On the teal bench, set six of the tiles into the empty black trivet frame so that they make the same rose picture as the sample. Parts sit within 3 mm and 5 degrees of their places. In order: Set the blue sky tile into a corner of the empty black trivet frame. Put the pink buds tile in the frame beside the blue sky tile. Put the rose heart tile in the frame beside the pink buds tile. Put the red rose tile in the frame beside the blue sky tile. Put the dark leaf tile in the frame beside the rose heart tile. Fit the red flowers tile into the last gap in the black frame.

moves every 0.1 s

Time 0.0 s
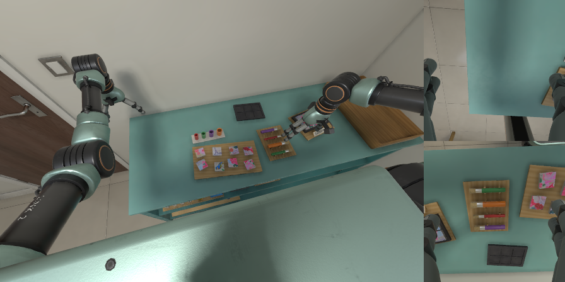C561 R593642340500600500403500475126t500425646i512574647m488574647e632551278 L405642363500600500597500525126t500575645i512426647m488426647e425594287

R500498497 L499499498
B500496500
B499486500
B499473500
B498460500
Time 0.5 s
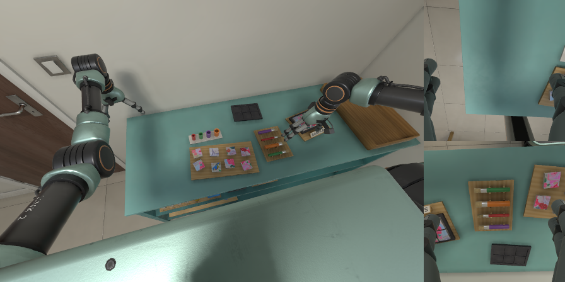C561 R594642340501600500403501475126t500425646i512574647m488574647e633551279 L406643364501600500597499525126t500575645i512426647m488426647e426594287

B497450499
B497443499
L504498499 B497439500
B497437500
B497439500
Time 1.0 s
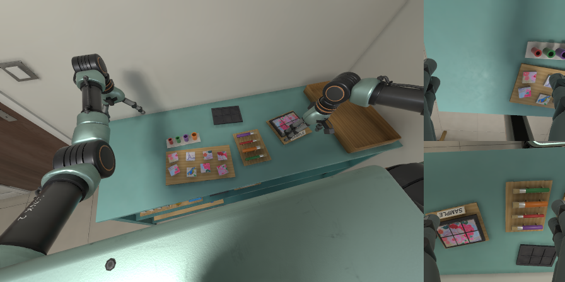C561 R593643340500600500403500475126t500425646i512574647m488574647e628550278 L405642363500600500597500525126t500575645i512426647m488426647e421594286

B497446500
B498454499
B498464499
B499477500
B500490500
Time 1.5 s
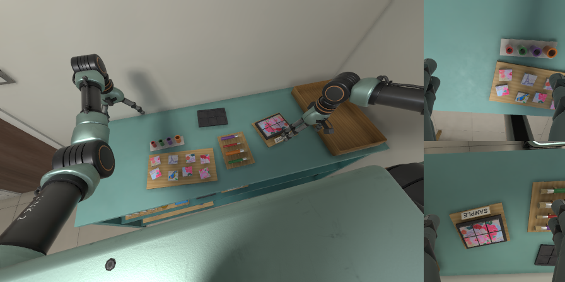C561 R591643340499600500403499475126t500425646i512574647m488574647e629550278 L403642363499600500597501525126t500575645i512426647m488426647e421594286

hold
hold
hold
hold
hold
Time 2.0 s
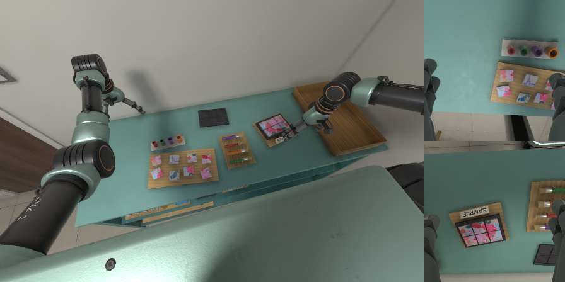C561 R593642340500600500403500475126t500425646i512574647m488574647e633550279 L405643363500600500597500525126t500575645i512426647m488426647e425594287

hold
hold
hold
hold
L499499498
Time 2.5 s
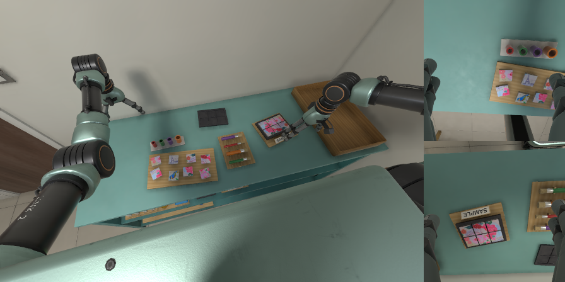C561 R593642340500600500403500475126t500425646i512574647m488574647e632550279 L405643363500600500597500525126t500575645i512426647m488426647e425594287

B499499504
B498497511
L500499498 B496494519
B494491527
B492489535
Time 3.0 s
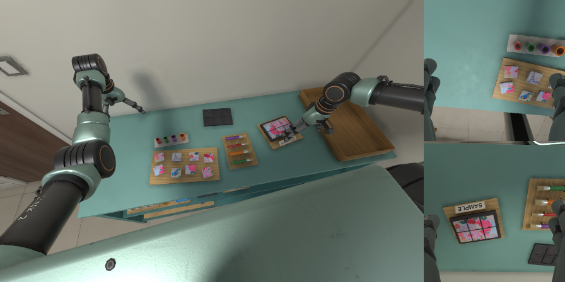C561 R593643340500600500403500475126t500425646i512574647m488574647e632550277 L405642363500600500597500525126t500575645i512426647m488426647e425594288

B491487543
B490485551
B488483557
B487481562
B486479568
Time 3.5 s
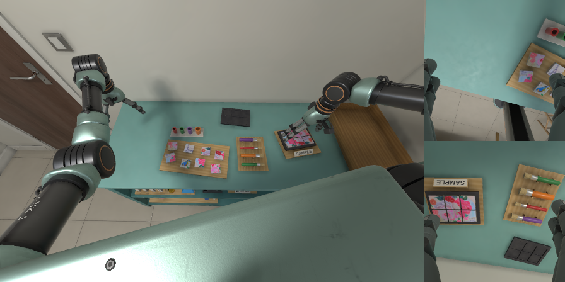C561 R593642340500600500403500475126t500425646i512574647m488574647e633550276 L405643363500600500597500525126t500575645i512426647m488426647e426594289

B486478571
B485477575
B485476578
B484475581
B484475584
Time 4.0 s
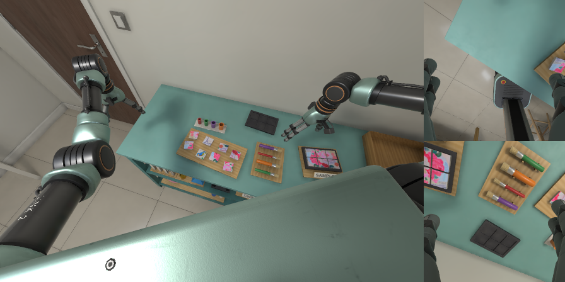C561 R593642340500600500403500475126t500425646i512574647m488574647e632550276 L405643363500600500597500525126t500575645i512426647m488426647e425594290

B484475583
B484475582
B484475579
B485476579
B485477575
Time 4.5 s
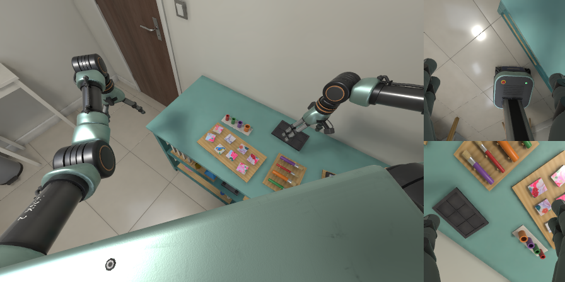C561 R593642340500600500403500475126t500425646i512574647m488574647e632550276 L405642363500600500597500525126t500575645i512426647m488426647e425594290

B486479570
B487480566
B488482560
B489484554
B490485548
